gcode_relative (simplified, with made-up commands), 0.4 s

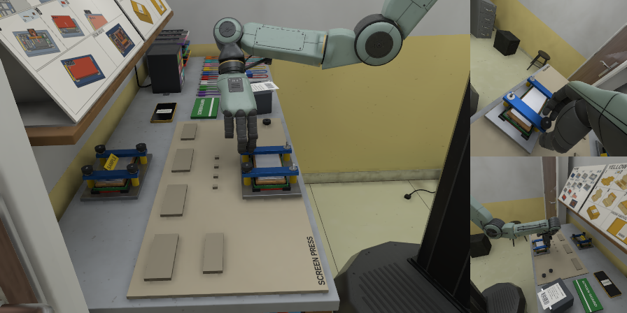R 568 -157 74, 1 2 -100, 25 97 2, 35, tips 14 26 149, 31 80 150, 8 80 150, -14 49 79. Base. Camera 852 603 504, -28 -82 -50, -94 34 -3

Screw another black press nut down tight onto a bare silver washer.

G91 G1 X-0.3 Y-0.6 Z-0.2 A0.0 B0.0 C0.0 S29.4
M100 (thumb) 4.6 9.7 -1.4
